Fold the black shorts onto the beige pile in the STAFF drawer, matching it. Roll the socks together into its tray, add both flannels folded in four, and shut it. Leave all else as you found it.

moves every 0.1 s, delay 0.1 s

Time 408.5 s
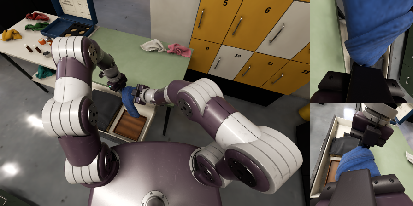C560 R463660357431555546525458587013e525574294 L455674361521597486444500417008e446563324 E500560

R513519486494500490500 L516522483494500491500
R512519487494499490500 L517522484495500490500
R511520487494499491500 L517521485495499490500
R511520487494500491500 L516521484494499490500
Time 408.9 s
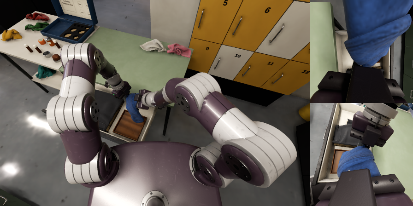C560 R468669351440569540519464591013e523571296 L462684354534591477445500417008e445572328 E500560

R512519486494500490500 L516521484494500490500
R511518487494500491500 L515520485495500491500
R507511492496500495500 L510512490497499495500
hold
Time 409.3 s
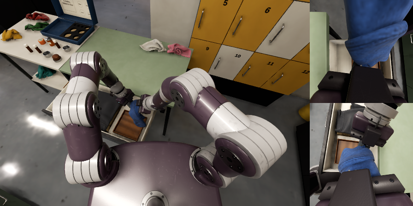C560 R472678346449579533515470594013e520570299 L469693347546583469445500416008e444582332 E500560

hold
hold
hold
hold
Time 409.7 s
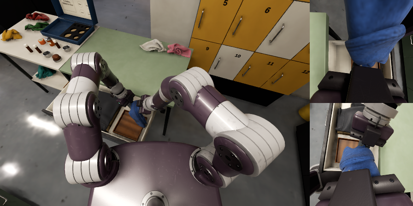C560 R473678346450580533514470594013e520570300 L469693347547583469446500416008e444583333 E500560

L500499500
R500500500 L499499500
hold
R500499499
